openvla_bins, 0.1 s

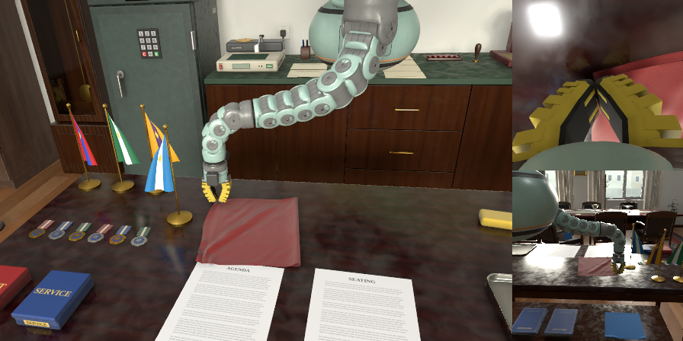R -114 80 1205, 4 89 45, 99 1 -10, 0. Camera 631, -5 -89 -45

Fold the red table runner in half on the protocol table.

129 125 125 128 132 130 1
